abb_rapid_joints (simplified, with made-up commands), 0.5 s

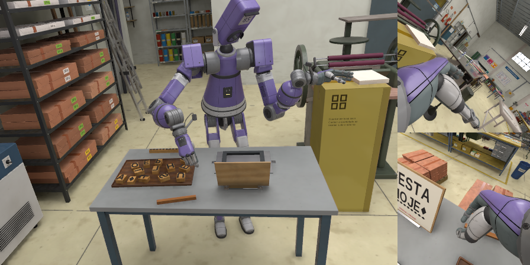R joints 57 44 -27 89 54 -71 30, 569 -255 146, -11 32 -94, 99 -5 -13, 7, tips 16 31 123, 16 61 124, 6 43 73, -10 40 65. L joints 35 7 20 132 118 79 -68, 389 509 387, 71 69 -14, 69 -72 -6, 96, tips 15 12 123, 21 -106 124, 4 -106 125, -13 -107 122. Torso joints 466. Base. Camera 1723 -324 820, -91 7 -42, 12 99 -9
T_ROB_R: MoveAbsJ [57.2,43.5,-27.2,89.3,54.5,-71.0,29.5], v10, fine, tool0;
T_ROB_R: g_MoveTo 6.5;
T_ROB_R: Set_thumb [15.8,30.9,122.8];
T_ROB_R: Set_index [16.2,61.4,123.6];
T_ROB_R: Set_middle [6.3,43.5,73.2];
T_ROB_R: Set_ring [-9.9,40.1,65.1];
T_ROB_L: MoveAbsJ [35.2,6.9,20.1,132.3,118.5,79.5,-68.1], v10, fine, tool0;
T_ROB_L: g_MoveTo 96.0;
T_ROB_L: Set_thumb [15.0,12.0,123.1];
T_ROB_L: Set_index [21.1,-105.6,124.2];
T_ROB_L: Set_middle [4.0,-106.2,125.3];
T_ROB_L: Set_ring [-12.6,-106.9,121.5];
Set_torso [465.9];
Set_base [0.0,0.0,0.0];

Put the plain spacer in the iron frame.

T_ROB_R: MoveAbsJ [61.2,40.7,-38.4,81.4,31.1,-67.6,25.1], v200, fine, tool0;
T_ROB_R: g_MoveTo 15.0;
T_ROB_R: Set_thumb [14.7,25.6,124.8];
T_ROB_R: Set_index [15.0,68.0,125.8];
T_ROB_R: Set_middle [6.2,43.2,73.2];
T_ROB_R: Set_ring [-9.9,40.2,66.0];
Set_base [0.0,0.1,0.0];
